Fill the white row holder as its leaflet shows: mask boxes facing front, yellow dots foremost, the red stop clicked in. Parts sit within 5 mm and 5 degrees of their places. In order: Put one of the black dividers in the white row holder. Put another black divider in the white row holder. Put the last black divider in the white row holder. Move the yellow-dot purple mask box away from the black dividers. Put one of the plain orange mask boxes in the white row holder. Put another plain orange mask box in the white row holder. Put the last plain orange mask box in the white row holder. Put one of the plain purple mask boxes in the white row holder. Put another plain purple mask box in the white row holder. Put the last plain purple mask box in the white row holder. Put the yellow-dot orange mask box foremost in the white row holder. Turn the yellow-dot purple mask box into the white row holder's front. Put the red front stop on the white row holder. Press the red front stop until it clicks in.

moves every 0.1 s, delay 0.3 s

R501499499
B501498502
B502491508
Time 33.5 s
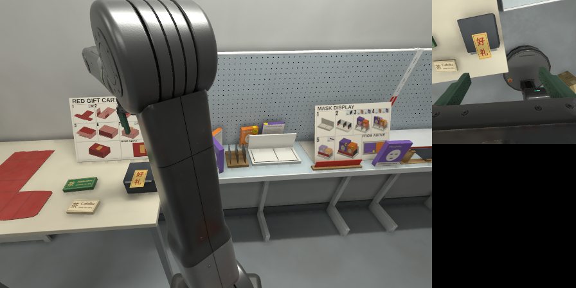C537 R443593388500600500600500499110e483514307 E500537

B504482516
B506473524
B508465531
R501500500 B510457538
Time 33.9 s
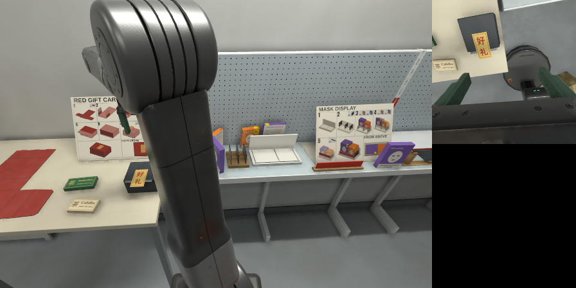C537 R444593388500600500600500499110e483514307 E500537

B513451544
B515445550
B516441554
B516437557
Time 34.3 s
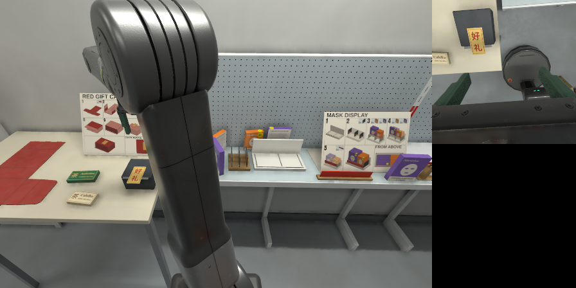C537 R444593388500600500600500499110e482514307 E500537

B517435559
B518433561
B519433561
B518434560
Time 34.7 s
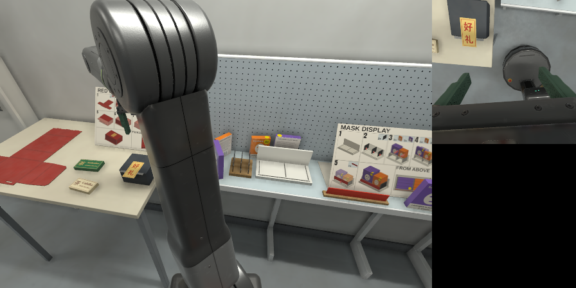C537 R443593388500600500600500499110e480514307 E500537

B517436558
B516440555
B515445551
B513450545
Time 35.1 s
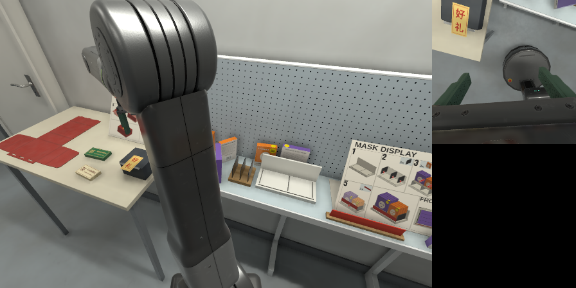C537 R443593388500600500600500499110e480514306 E500537

B511456539
B509464533
B507472526
B504480518
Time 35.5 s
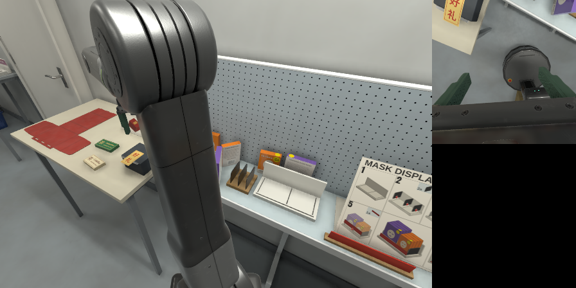C537 R443593388500600500600500499110e481514306 E500537

B502489510
hold
hold
hold
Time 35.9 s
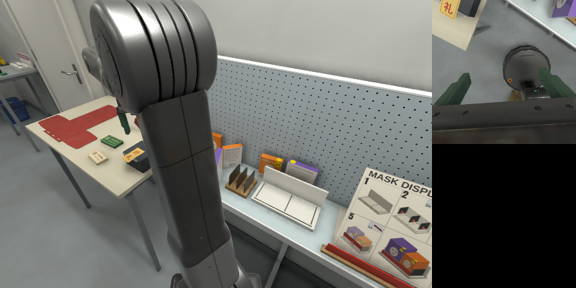C537 R443593388500600500600500499110e482514307 E500537

hold
hold
R501501499
R501507499e500508500
R501516499e500517500
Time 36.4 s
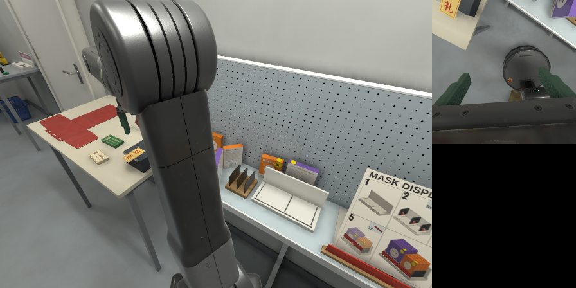C537 R443593388500600500600500499110e483514307 E500537

R501522500e500522500
R501525500e499522501
R501524499e499521501
R500521499e500520500
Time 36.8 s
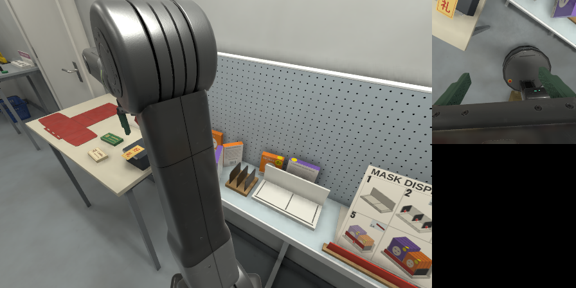C537 R443593388500600500600500499110e483513307 E500537

R500518499e500520500
R501512499e501519499
hold
hold
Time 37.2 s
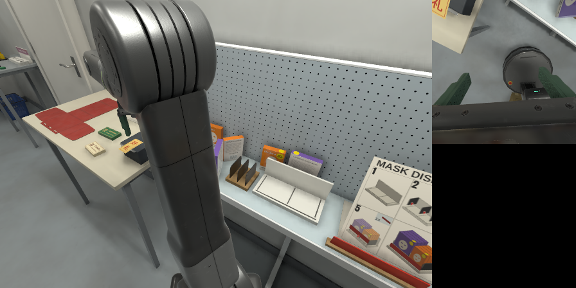C537 R443594388500600500600500499110e483513307 E500537

hold
hold
hold
E495501
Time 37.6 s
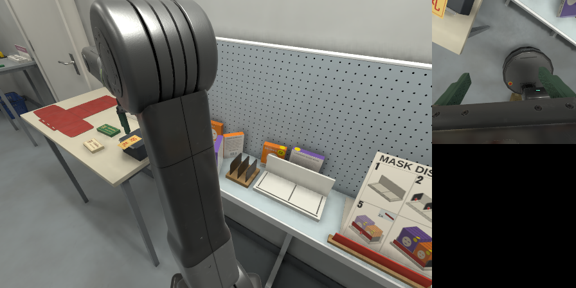C537 R443592388500600500600500499110e483514307 E500537

E474504
E442509
E410513
E392516
E392516
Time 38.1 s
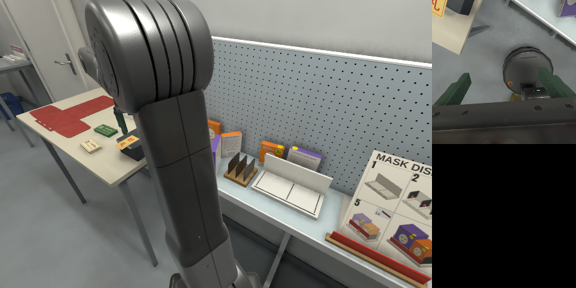C537 R439593386500600500600500502110e481514306 E498537

E413513
E446508
hold
hold
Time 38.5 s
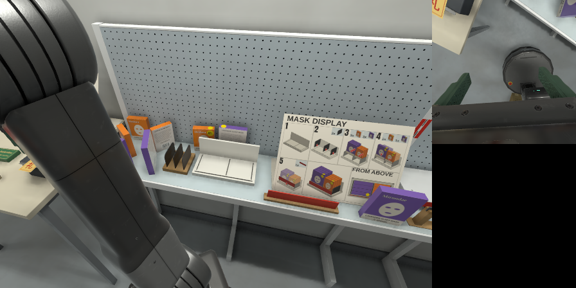C541 R380591350500600500591500542110e451513293 E475541

hold
hold
hold
hold
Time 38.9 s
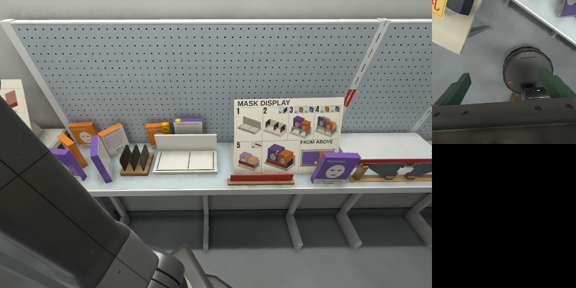C542 R360591326500600500581500558110e440512284 E464542

R507504507500502500460
R514509515500504500460
R522514523500505500460
R527517528500507500500
R530519531500508500500
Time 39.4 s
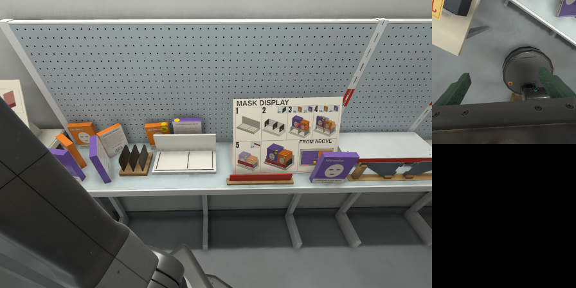C542 R362592328500600500582500557110e440512284 E464542

R531520532501508500460
R531521533501508500460
R531521533500508500471
R532521533500508500500
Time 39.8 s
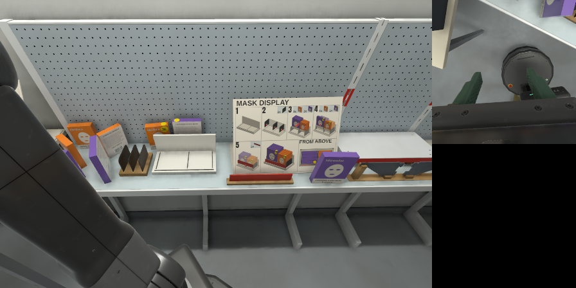C542 R373600340500600499588500548061e442512287 E464542

R531520533501508500500
R531520532501509500500
R531521532501509500500
R531521533500508499500
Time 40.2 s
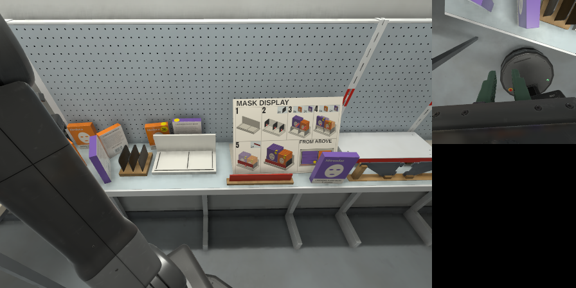C542 R387609354500600499593501537024e443512291 E464542

R531521533500508499500
R531520533501508500500
R531520532501508500500
R531521532501508500500
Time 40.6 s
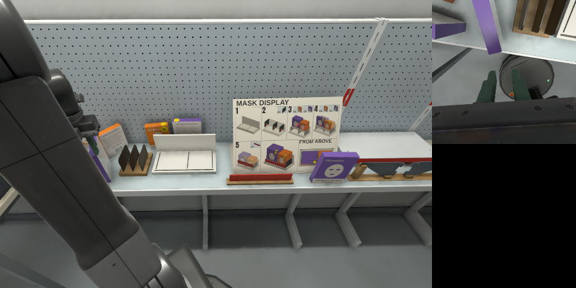C542 R400619369500600499597500524024e442514299 E464542

R530521532501508500500
R529519530500508499500
R527518528500507499500
R521514522501506500500
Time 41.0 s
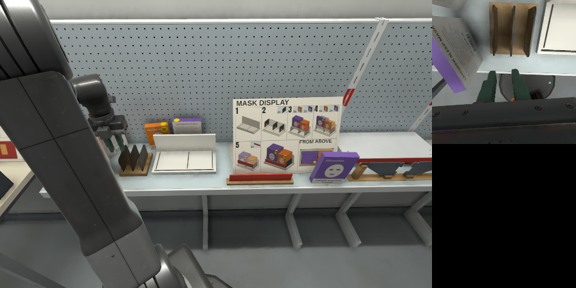C542 R413628383499600500599501512024e441517310 E464542

R515509514501504500500
R508503507
hold
hold
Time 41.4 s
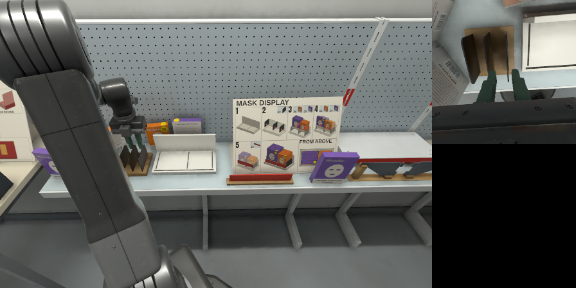C542 R424635394500600500600500502024e442521321 E464542

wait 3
R500499498
hold
R500499498
hold
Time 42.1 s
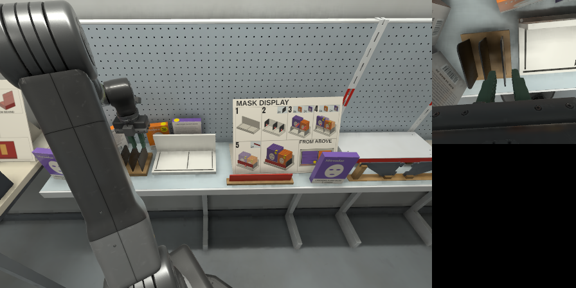C542 R425636395500600500600500502024e442522323 E464542

hold
R500507500500501500500
R500516501
R500521501
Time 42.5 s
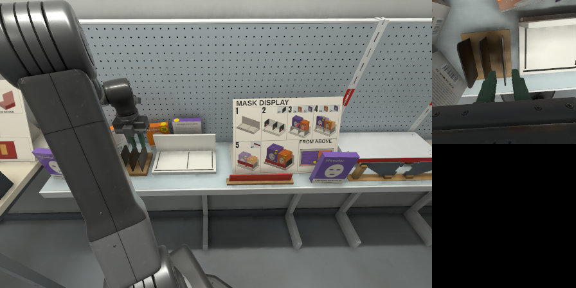C542 R425636395500600500600500502024e442522322 E464542

R500521500
R500520500
R501516499
R501509499
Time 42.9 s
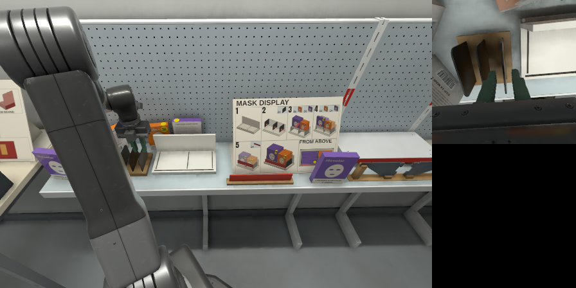C542 R425643396500600500600500501024e440524326 E464542

hold
hold
hold
R500499499500500500476
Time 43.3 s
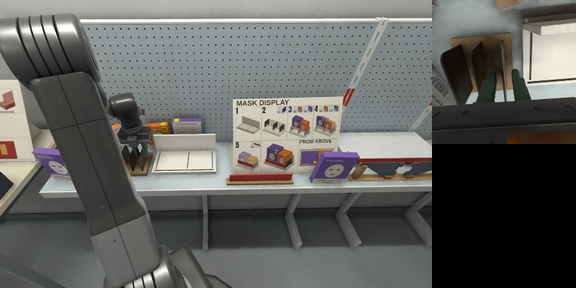C542 R425649396500600500600500501024e439527329 E464542

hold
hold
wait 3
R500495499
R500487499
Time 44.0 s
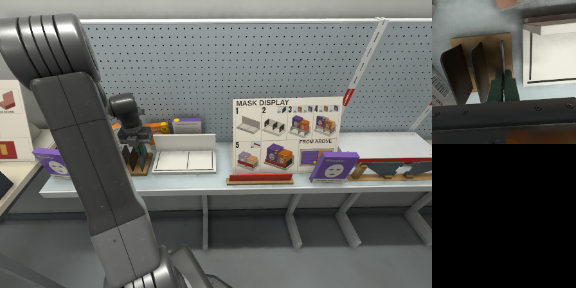C542 R425649396500600500600500501002e439527329 E464542

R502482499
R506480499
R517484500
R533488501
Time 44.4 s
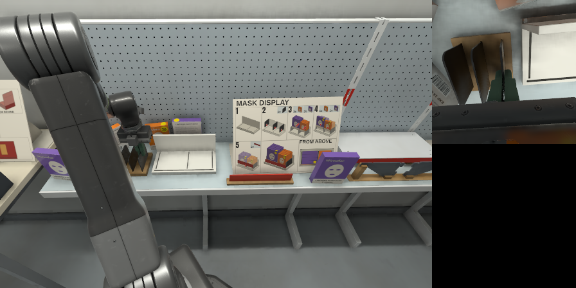C542 R425646396500600500600500501002e439526328 E464542

R544493502
R549495502
R550497502
R550498502
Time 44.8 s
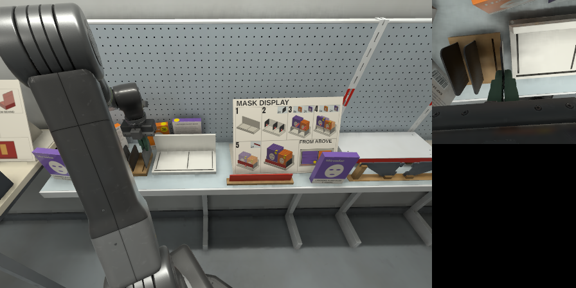C542 R432640396500600500600500501002e444523325 E464542

R550499502
R550500502
R550500501
R550501502
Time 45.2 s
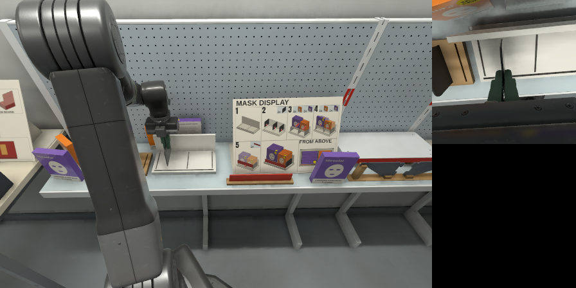C542 R454638397500600500600500501002e453521325 E464542

R549502502
R547503502
R538505502
R526507501
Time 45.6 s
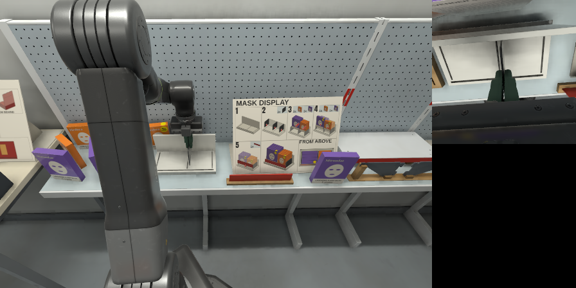C542 R476639398500600500600500501002e462522327 E464542

R514506500
hold
hold
R499499499
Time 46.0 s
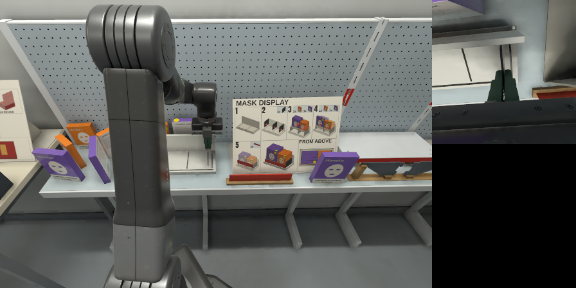C542 R492641399500600499600500501002e469524331 E464542

hold
R501501499
R504503500
R505505500
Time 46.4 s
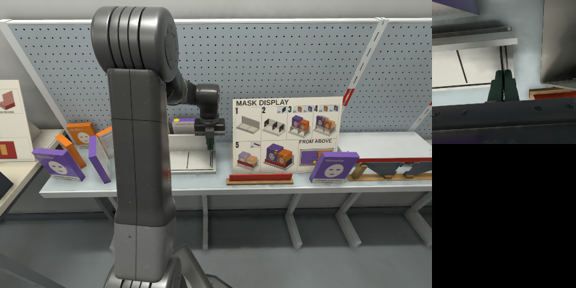C542 R493642399500600500600500501002e470525332 E464542

R502505499
R500504499
R499504499
R500506499
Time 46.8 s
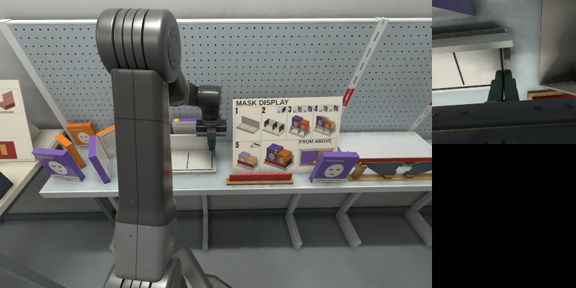C542 R495644400500600500600500501002e471525333 E464542

R500507499
R500507499
R499506499
R499504499
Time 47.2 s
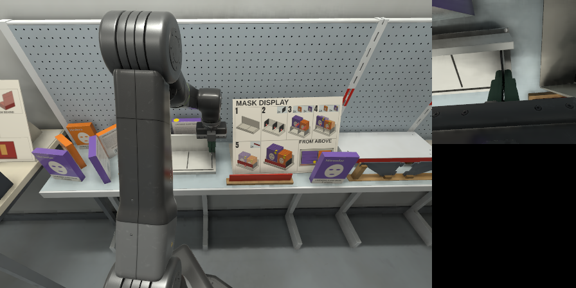C542 R495647400500600500600500501002e471526334 E464542

hold
hold
R500504499501500500522
hold
hold
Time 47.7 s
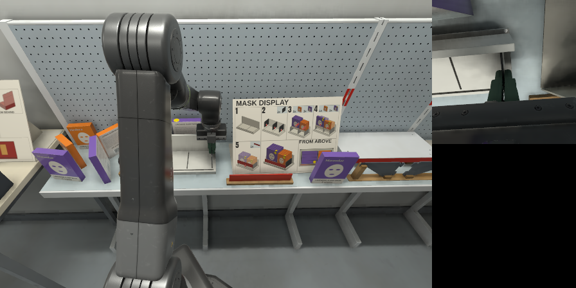C542 R495648400500600500600500501002e471527336 E464542

hold
R499501499
hold
R499492498
R500482499
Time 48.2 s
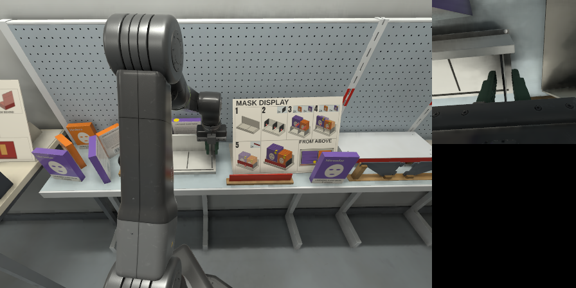C542 R495649400500600500600500501024e471528336 E464542

R495473498
R487468495
R473473491
R458484487
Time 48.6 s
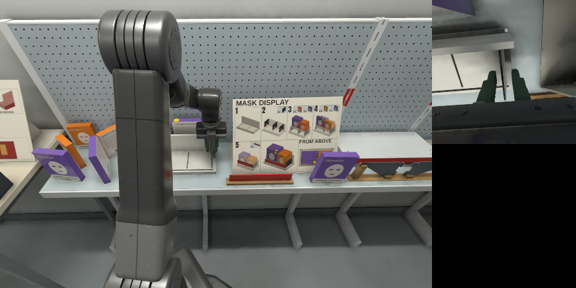C542 R495644399500600500600500501024e471526334 E464542

R449494486
R446498490
R445500494
R444500497
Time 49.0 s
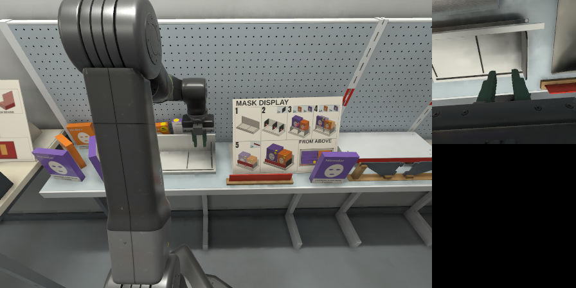C542 R481635396501600501600499501024e465520325 E464542

R445499498
R445499500
R445500501
R445500501
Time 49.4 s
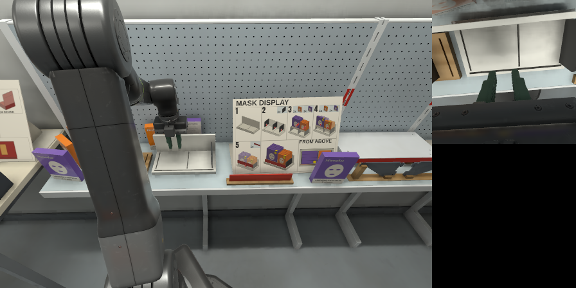C542 R457635394501600500600499501024e456519321 E464542

R446499502
R447499502
R455499502
R467500501
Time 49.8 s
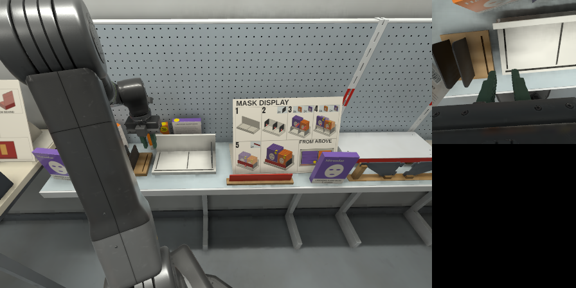C542 R433635394501600500600499501024e447520321 E464542

R481500500
R493499499
R499499499
hold
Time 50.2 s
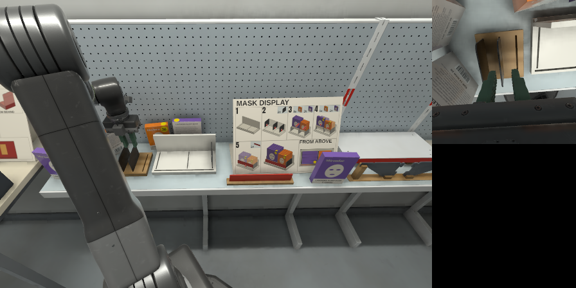C542 R416635396501600500600499501024e438523323 E464542

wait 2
R500508500
R501517500
R501522499
R501522498500500501500
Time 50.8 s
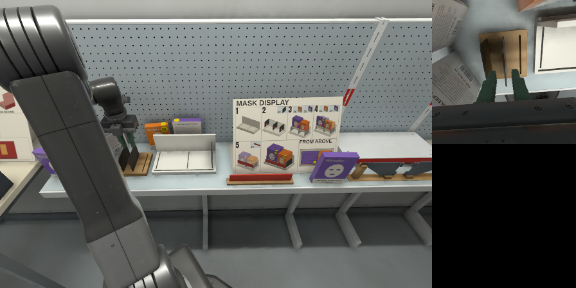C542 R415635396500600500600500501024e437523323 E464542

R500520499
R500516500500500500500
R500509499
hold
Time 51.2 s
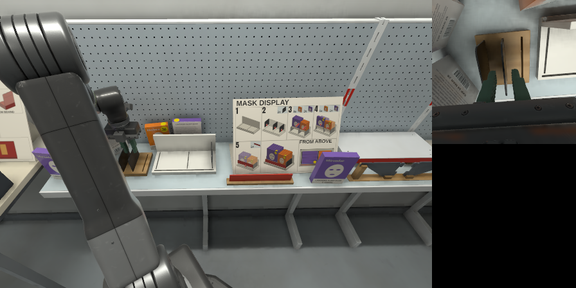C542 R415644395500600500600500501024e435526327 E464542

hold
hold
R500500499500500500476
hold
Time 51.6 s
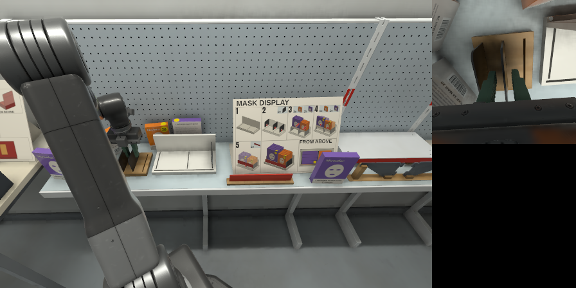C542 R415649396500600500600500501024e434528329 E464542

hold
hold
hold
hold
R499498499
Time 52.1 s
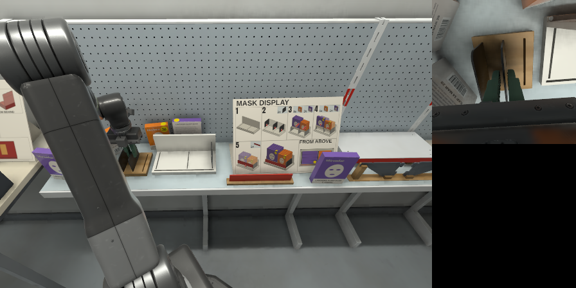C542 R415649396500600500600500501003e434528329 E464542

R499490499
R500482499
R505478500
R514480501
